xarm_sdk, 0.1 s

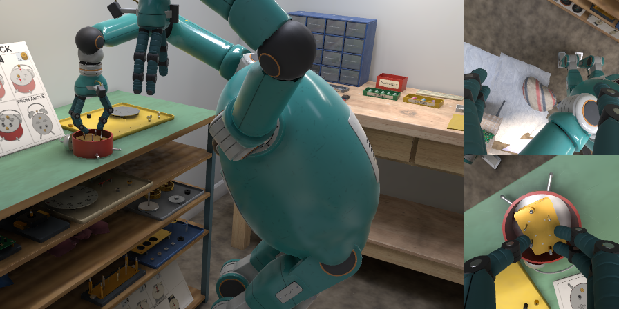R 520 -47 77, 1 0 -100, 73 68 0, 28, tips 0 -23 145, 12 23 146, -12 22 146. L 248 362 327, 0 0 -100, 0 -100 0, 126, tips 0 75 145, 12 -74 147, -12 -74 147. Base. Camera 14 1334 559, 8 -93 -36, -99 -11 6
right.set_servo_cartesian([520.3, -47.4, 77.3, 179.7, 0.2, 133.0])
right.set_gripper_position(191)
right.move_thumb(0.0, -22.7, 144.9)
right.move_index(11.5, 23.2, 146.1)
right.move_middle(-11.5, 22.4, 146.2)
left.set_servo_cartesian([248.4, 362.4, 327.5, 180.0, 0.0, 0.0])
left.set_gripper_position(850)
left.move_thumb(0.0, 75.1, 145.4)
left.move_index(11.5, -74.1, 146.5)
left.move_middle(-11.5, -74.1, 146.5)
base.move(0.0, 0.0, 0.0)

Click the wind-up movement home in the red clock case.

right.set_servo_cartesian([520.3, -47.4, 67.3, 179.8, 0.3, 133.1])
right.set_gripper_position(181)
right.move_thumb(0.0, -22.7, 145.9)
right.move_index(11.5, 21.7, 146.6)
right.move_middle(-11.5, 21.8, 146.8)
base.move(-0.1, 0.0, 0.0)
